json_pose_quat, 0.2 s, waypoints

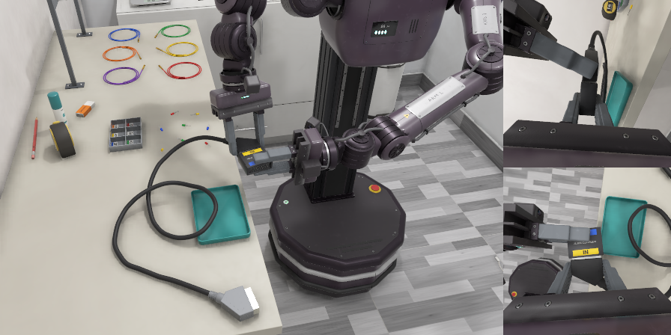R 402 -435 946, 28 5 -96, 21 -98 1, 49. L 454 -421 935, 6 -100 2, -7 -2 -100, 22. Camera 1099 -570 1495, -74 15 -65, 20 98 0
{"right": {"position": [0.402, -0.435, 0.946], "rotation": [0.011, -0.984, -0.106, -0.145], "gripper": 0.049}, "left": {"position": [0.454, -0.421, 0.935], "rotation": [0.004, 0.048, -0.699, 0.714], "gripper": 0.022}}

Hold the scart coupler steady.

{"right": {"position": [0.398, -0.436, 0.947], "rotation": [0.007, -0.986, -0.093, -0.140], "gripper": 0.039}, "left": {"position": [0.461, -0.418, 0.933], "rotation": [-0.006, 0.054, -0.700, 0.712], "gripper": 0.000}}
